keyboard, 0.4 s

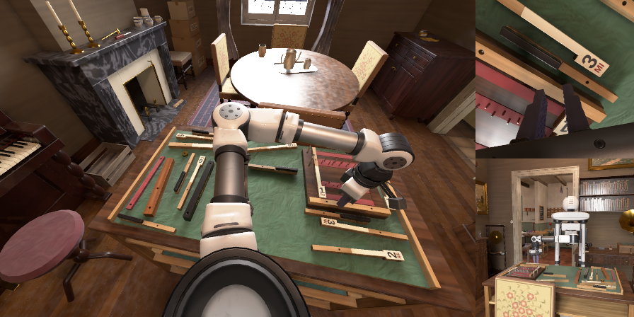R 337 495 271, 0 100 1, -82 0 -57, 21. Base. Head -1 47. Camera 581, 0 74 68, 100 0 0

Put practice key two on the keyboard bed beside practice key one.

> d22 s79 q29
